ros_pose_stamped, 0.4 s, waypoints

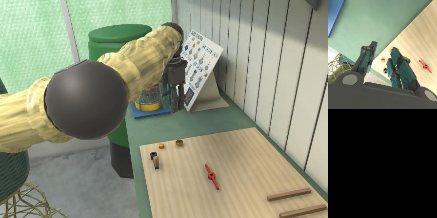R 719 -141 141, 0 0 -100, 29 -96 0, 35. Base. Camera 445 -900 555, 26 84 -47, 94 -33 -6
pose: {position: {x: 0.7192, y: -0.1406, z: 0.1406}, orientation: {x: -0.989, y: -0.148, z: -0.002, w: 0.001}}
gripper: {position: 0.0354}
base: {forward: 0.0000, left: 0.0000, turn_left: 0.000}

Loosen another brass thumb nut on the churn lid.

pose: {position: {x: 0.7276, y: -0.0574, z: 0.2103}, orientation: {x: -0.997, y: 0.071, z: 0.000, w: -0.001}}
base: {forward: -0.0002, left: 0.0000, turn_left: 0.000}
